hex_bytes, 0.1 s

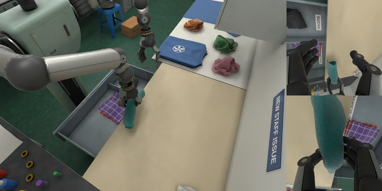R -94 693 448, 2 100 0, -96 2 29, 23, tips 0 -21 145, 23 20 146, 0 20 147, -23 19 146. L 15 640 740, 13 95 -30, 87 -25 -43, 80, tips 0 49 145, 23 -48 147, 0 -48 147, -23 -48 147. Base. Camera 1592, -4 81 59, 100 4 0

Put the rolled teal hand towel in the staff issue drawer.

82C8587E87FE80B788D598008008008008008008008008008008008008008008008008008005D2800800800800800800800800800800800800800800800
